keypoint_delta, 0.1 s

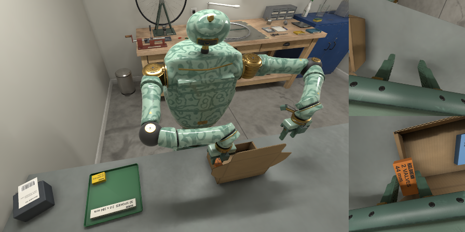R 186 711 390, -2 100 1, 98 2 22, 35. L 556 683 506, 4 100 0, 98 -4 22, 51. Base. Camera 824, -2 72 70, 100 3 0

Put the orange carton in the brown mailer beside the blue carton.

R559499516507502503498500497 L500500500500500500500500500 B500500500
